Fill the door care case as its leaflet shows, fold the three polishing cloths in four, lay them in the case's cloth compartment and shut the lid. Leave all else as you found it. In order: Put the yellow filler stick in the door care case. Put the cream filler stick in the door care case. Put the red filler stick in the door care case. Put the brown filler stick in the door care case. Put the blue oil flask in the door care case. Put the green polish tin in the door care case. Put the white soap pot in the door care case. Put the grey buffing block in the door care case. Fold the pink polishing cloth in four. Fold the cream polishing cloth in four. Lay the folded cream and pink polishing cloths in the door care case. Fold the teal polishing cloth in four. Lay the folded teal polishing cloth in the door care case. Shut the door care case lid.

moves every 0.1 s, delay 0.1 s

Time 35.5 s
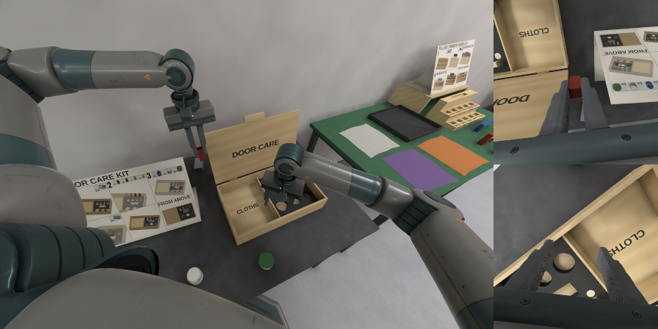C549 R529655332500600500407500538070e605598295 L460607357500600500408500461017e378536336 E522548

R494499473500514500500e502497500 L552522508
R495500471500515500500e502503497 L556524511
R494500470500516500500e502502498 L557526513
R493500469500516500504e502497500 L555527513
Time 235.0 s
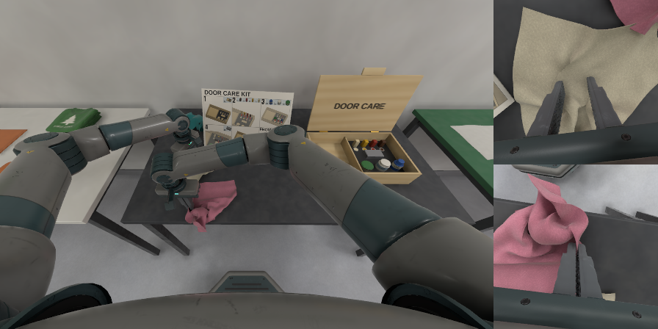C552 R443666325500600503400500501002e527586332 L436670381501600499457500410036e382582320 E500552

R499501502
R499502506496500500500
R499502509
R500503511497499500500
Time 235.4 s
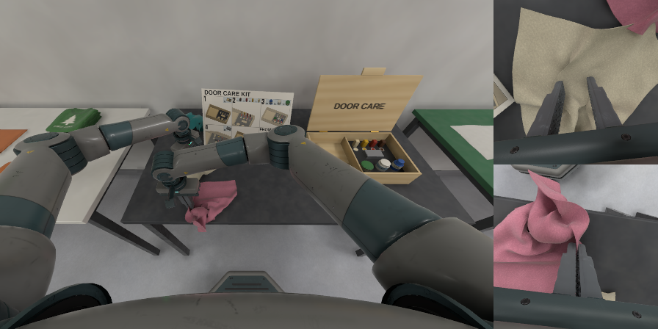C552 R443666326500600501400500501002e527586332 L436670381500600500457500410036e382582320 E500552

R500503510497499500500
R500502508 L497520501
R500501506 L497520500
hold
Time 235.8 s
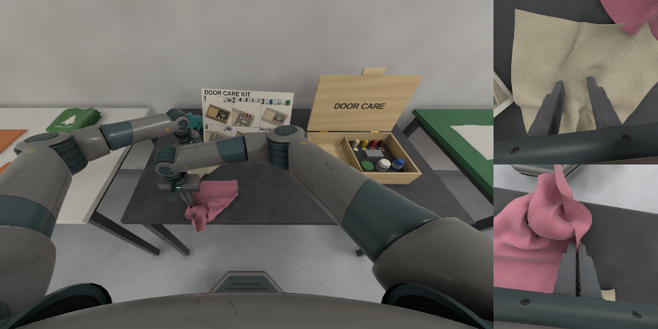C552 R443667329500600498400500500002e527586332 L436670382500600500457500410036e382582320 E500552

hold
hold
hold
hold
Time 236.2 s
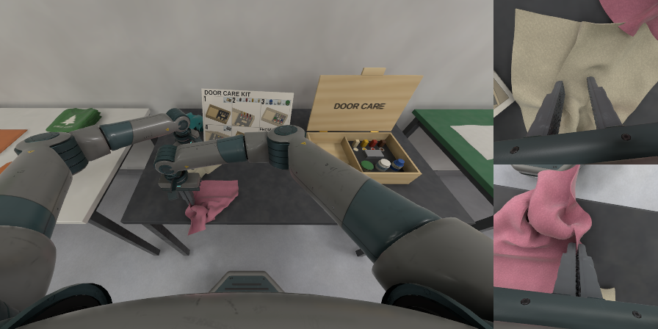C552 R443667330500600498400500500002e527586332 L436670382500600500457500410036e382582321 E500552

R500501501
R500502502
hold
R500501501
hold
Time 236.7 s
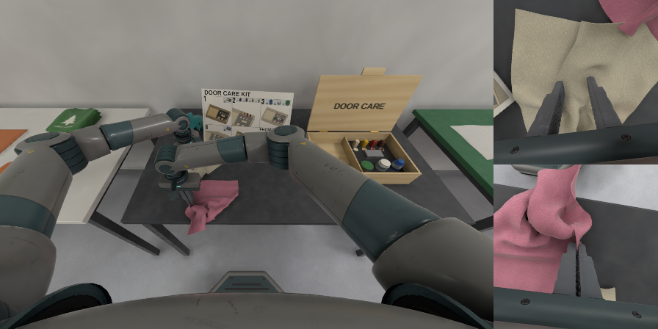C552 R443667331500600498400500500002e526586332 L436670382500600500457500410036e382582321 E500552

hold
L497518499
L497513499
L497509499
L498506499
L498504499
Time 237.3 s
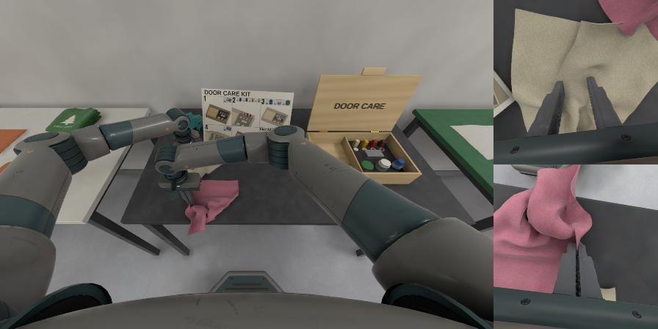C552 R443667330500600498400500500002e527586331 L436670381500600500457500410036e382582320 E500552

L498503498
hold
L499502498
L500502498500500500494
